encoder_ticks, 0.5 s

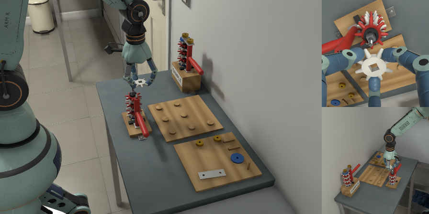R joints -10 5 121 -2 45 -26, 366 68 167, 1 0 -100, 79 61 1, 35, tips 0 -25 145, 17 8 146, -28 15 146. Torso joints 274. Base. Camera 172 -846 771, 23 76 -61, 96 -29 0
1931,2110,3429,2027,2556,1750,35,0,-25,145,17,8,146,-28,15,146,274,0,0,2048

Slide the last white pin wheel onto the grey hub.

1914,2074,3476,2031,2551,1771,20,0,-25,145,13,8,145,-23,13,145,274,0,0,2048
